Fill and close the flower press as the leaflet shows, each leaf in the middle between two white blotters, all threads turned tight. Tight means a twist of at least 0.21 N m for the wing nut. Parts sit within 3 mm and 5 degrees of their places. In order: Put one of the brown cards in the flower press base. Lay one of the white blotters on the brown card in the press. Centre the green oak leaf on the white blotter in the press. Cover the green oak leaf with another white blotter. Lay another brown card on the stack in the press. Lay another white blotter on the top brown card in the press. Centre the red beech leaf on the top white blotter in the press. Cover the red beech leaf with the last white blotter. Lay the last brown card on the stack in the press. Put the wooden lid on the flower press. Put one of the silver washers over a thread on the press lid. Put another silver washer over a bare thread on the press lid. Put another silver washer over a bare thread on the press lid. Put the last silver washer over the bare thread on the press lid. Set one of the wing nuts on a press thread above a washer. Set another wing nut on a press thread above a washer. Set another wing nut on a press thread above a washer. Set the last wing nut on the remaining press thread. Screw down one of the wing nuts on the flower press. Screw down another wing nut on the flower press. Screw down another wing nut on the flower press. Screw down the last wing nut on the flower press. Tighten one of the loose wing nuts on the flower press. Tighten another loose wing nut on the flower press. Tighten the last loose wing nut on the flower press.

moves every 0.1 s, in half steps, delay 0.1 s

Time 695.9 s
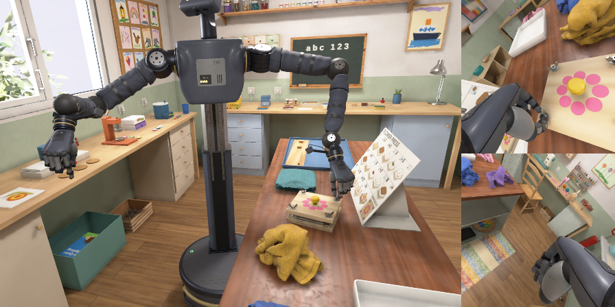C521 R375587451499600500506500400000t521544580i517548625m506543574r490540566l478539560e356554551 L598642501500600500481500598008t515470624i515437625m506457573r490459564l478461558e613529566

hold
L502494500500498498500
L500476500r500500501
L498458502500498500500t500498500i500501500e511478531
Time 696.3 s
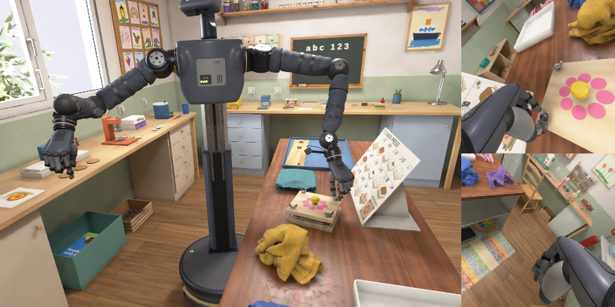C521 R375587451499600500506500400000t521544580i517548625m506543574r490540566l478539560e356554551 L598641501500600500474500596010t515471624i515435625m507457575r490460566l479461559e613529565

L496448504500496502500t501492498i501508498m500500498r500500499l500500499
L479458514500478500500t500497500i500503500m499500500r500501500l500500501
L449480527500452500500t500495499i500505499m500500499r500500499l500501500
L430498539500434500500t501488496i502511496m500500498r500499498l500500498
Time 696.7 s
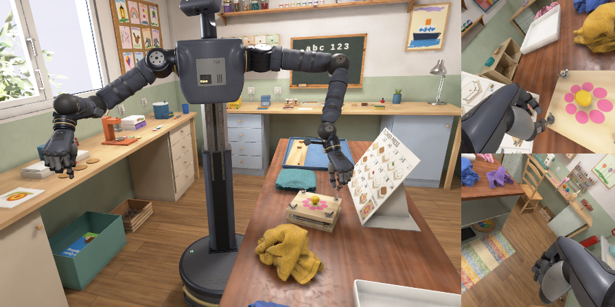C521 R375586451499600500506500400000t521544580i517548625m506543574r490540566l478539560e356553551 L596631502500600500467500594002t515466623i516440624m506457574r490460565l479461559e615524572

L421504543500426500500t500499500i500502500m500499500r500499500l501500500
L421504543500426500500t501495499i501505499m500500499r500500499l500499499e474538433
L430504539502434500500t500505502i499495502m500500502r500501502l500500501
L443506533502444500500t500506502i499494502l500500501
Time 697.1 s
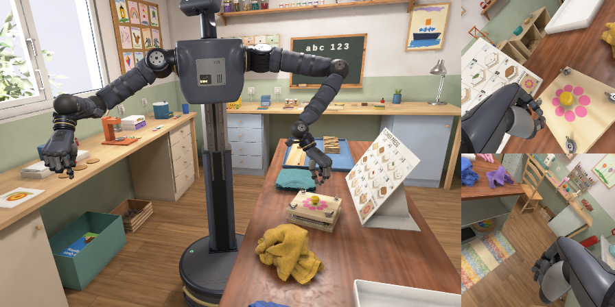C521 R375587451499600500506500400000t521544580i517548625m506543574r490540566l478539560e356554551 L580630511499600499425500566000t515461623i517445624m506456573r490459565l479461559e612531563

L453512528500454500500t499506502i499494502
L466520517500468498500
L483528508502482500500
L494526503500492500500
